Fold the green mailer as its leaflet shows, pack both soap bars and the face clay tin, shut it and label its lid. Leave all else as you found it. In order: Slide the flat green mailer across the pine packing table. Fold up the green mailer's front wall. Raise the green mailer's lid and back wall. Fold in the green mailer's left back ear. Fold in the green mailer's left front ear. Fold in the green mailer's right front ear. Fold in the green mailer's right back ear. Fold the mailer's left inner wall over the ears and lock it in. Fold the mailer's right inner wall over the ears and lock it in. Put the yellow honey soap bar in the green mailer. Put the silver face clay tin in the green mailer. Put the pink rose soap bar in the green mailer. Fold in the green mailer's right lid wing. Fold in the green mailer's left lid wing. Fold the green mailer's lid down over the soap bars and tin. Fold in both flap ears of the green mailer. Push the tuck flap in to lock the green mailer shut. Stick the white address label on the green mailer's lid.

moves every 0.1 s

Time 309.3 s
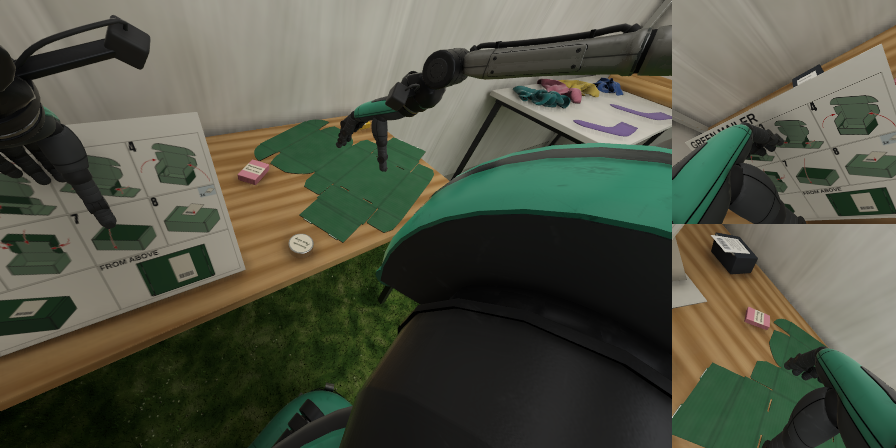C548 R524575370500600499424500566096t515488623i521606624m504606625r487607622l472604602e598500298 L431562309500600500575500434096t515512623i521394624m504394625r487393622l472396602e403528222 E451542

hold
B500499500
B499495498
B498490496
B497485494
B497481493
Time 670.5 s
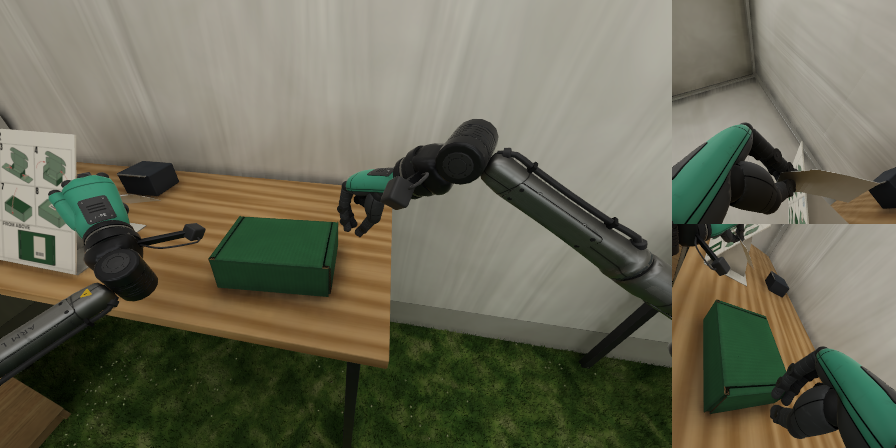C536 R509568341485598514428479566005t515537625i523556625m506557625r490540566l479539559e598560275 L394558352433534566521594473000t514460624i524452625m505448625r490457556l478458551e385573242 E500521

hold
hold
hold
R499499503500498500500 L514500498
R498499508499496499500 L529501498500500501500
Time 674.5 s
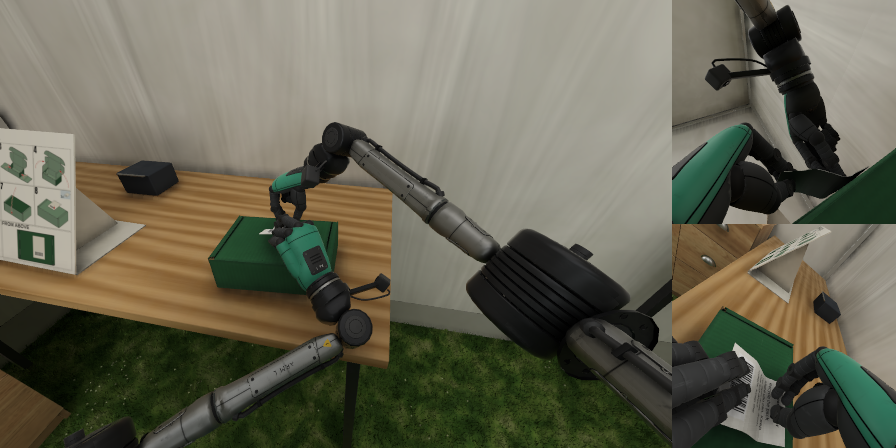C536 R474582365490599503406489533005t515537625i523556625m506557625r490540566l479539559e550550291 L476576347436526572511596475000t514460624i523451625m505448625r490457556l478458551e436595263 E500521

hold
hold
R500501500
R500503500
R500504499
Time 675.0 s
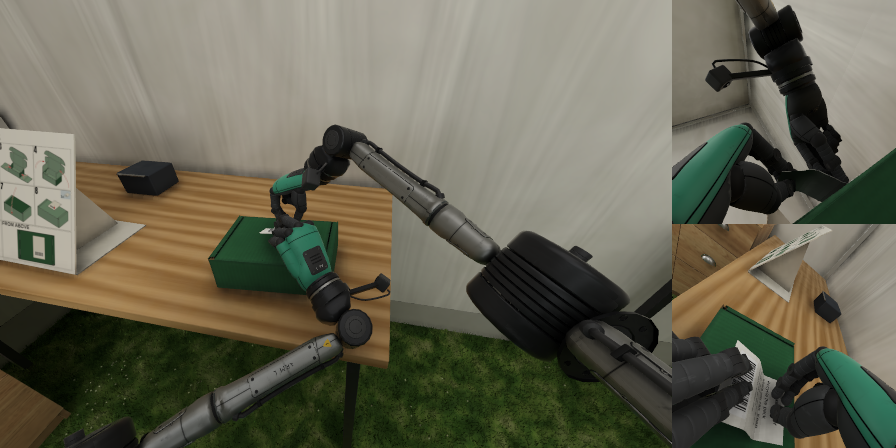C536 R474582365490599503406489533004t516537625i523556625m506557625r490540566l479539559e550551291 L476576347436526572511596475000t514460624i523452625m505448625r490457556l478458551e436595263 E500521

Rt499499499
R500504500
hold
R499504500
Rt500499501
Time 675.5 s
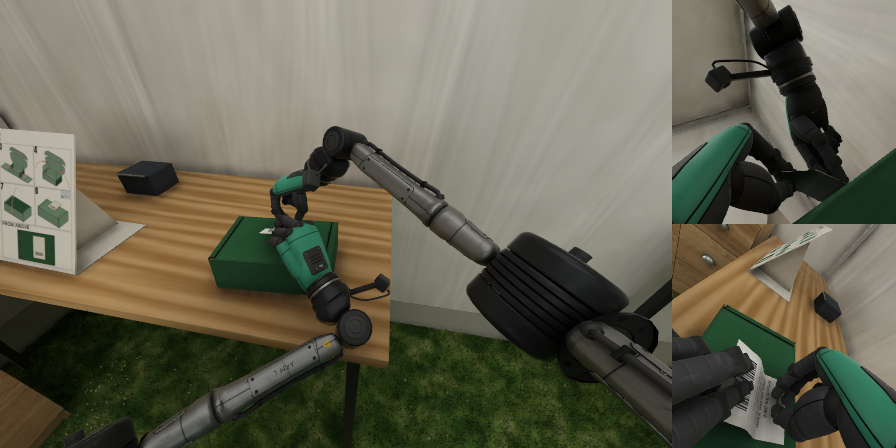C536 R474583365490599504406489533004t515537623i523556625m506557625r490540566l479539559e550551291 L476576347436526572511596475000t514460624i523452625m505448625r490457556l478458551e436595263 E500521

Rt500499501
hold
hold
R500504500t500498501 Lt502490497i500502500m500504498
Lt499500500i500499500m500501500
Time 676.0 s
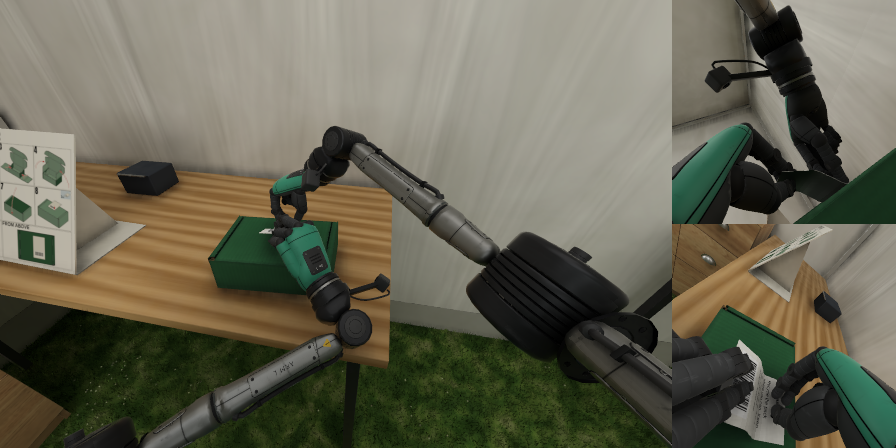C536 R474583365490599504406489533004t515537624i523556625m506557625r490540566l479539559e550551291 L476576347436526572511596475000t514461624i523452625m505448625r490457556l478458551e436595263 E500521

R500505500 Lt500501500i500499500m500499500
Rt500498501 Lt500502500i500499501m500498500
Lt500502500i500498501m500497500
Lt500502500i499497501m500497500
Rt500497501 Lt501509500i500488501m500492500r500502504l501501503
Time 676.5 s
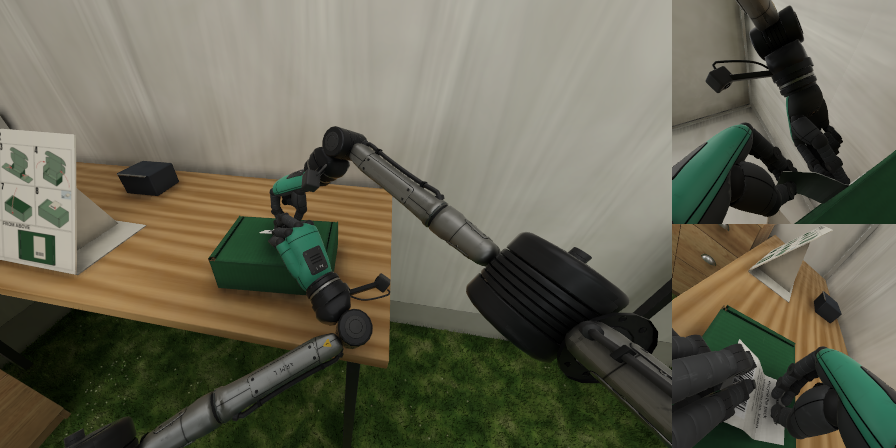C536 R474583365490599504406489533004t515538624i523556625m506557625r490540566l479539559e550551291 L476575347436526572511596475002t514464624i523449626m506444625r490457556l478458551e436595263 E500521

Lt501511500i500487500m500492500r500501503l500501503
Lt502511500i501488500r500502507l501502506
Lt502507500i501495499m501497500r500500504l500501503
Li501499499r500500504
Lr500500502l500500502
